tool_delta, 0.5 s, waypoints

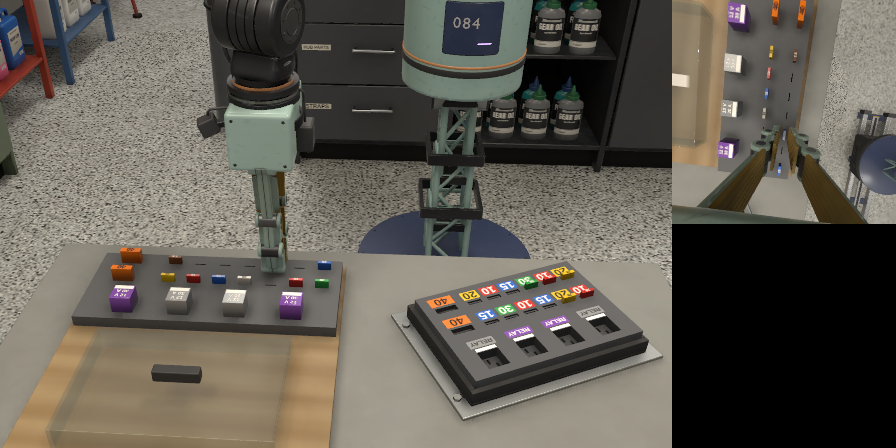R -90 607 855, 0 100 0, 7 0 100, 16. Base. Camera 659, 0 55 84, 100 0 0

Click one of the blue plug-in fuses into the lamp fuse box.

R500500500500500500484
